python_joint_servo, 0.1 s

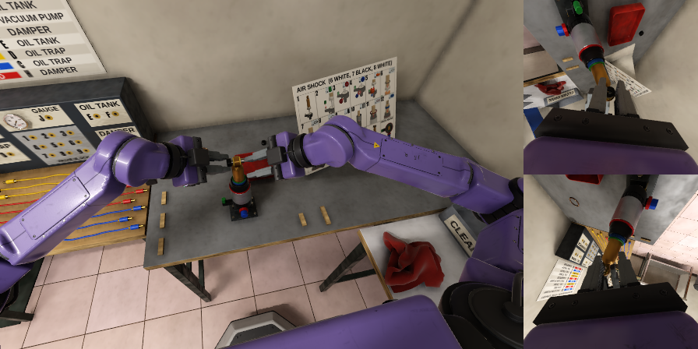R joints 62 64 118 130 67 55 127, 465 -71 224, 37 70 -61, -87 2 -50, 28. L joints 59 43 124 122 50 73 127, 483 -1 233, 35 -68 -65, 87 -3 50, 19. Torso joints 763. Base. Camera 123 -16 651, 59 -13 -80, -22 -98 0
right.servo_j([1.079, 1.122, 2.066, 2.274, 1.178, 0.964, 2.210])
right.gripper.move(0.028)
left.servo_j([1.023, 0.748, 2.169, 2.129, 0.872, 1.269, 2.208])
left.gripper.move(0.019)
torso.move(0.763)
base.move(0.000, 0.000, 0.000)

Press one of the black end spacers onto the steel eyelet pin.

right.servo_j([1.079, 1.121, 2.066, 2.273, 1.178, 0.964, 2.209])
left.servo_j([1.028, 0.734, 2.162, 2.123, 0.862, 1.271, 2.215])
left.gripper.move(0.009)
